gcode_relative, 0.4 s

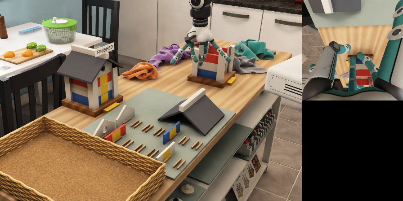R 555 55 180, -2 -7 -100, 75 -66 3, 24, tips 0 -20 147, 113 -36 129, 12 16 147, -11 16 146, -112 -36 130. Base. Camera -343 1144 696, 66 -60 -45, -67 -74 1

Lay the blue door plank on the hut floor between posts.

G91 G1 X-44.3 Y88.8 Z0.6 A-1.0 B1.1 C14.7 S23.8
